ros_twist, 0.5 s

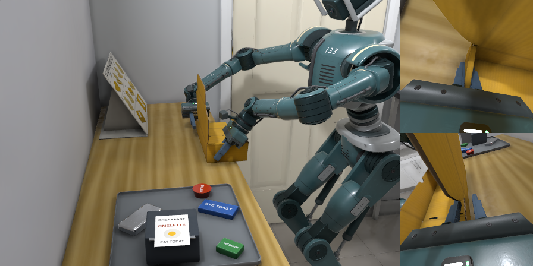R 548 -123 851, 0 94 -35, 100 0 1, 26. L 517 106 826, 61 -2 -79, -3 -100 0, 9. Base. Camera 757 1356 1425, -13 -92 -38, -99 15 -1

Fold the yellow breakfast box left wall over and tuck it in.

right_twist: {linear: {x: 0.009, y: -0.203, z: 0.002}, angular: {x: -0.31, y: -0.37, z: 0.13}}
right_gripper: {position: 0.000}
left_twist: {linear: {x: -0.002, y: 0.000, z: 0.000}, angular: {x: 0.00, y: 0.00, z: 0.00}}
left_gripper: {position: 0.004}
cmd_vel: {linear: {x: 0.000, y: 0.000}, angular: {z: 0.000}}
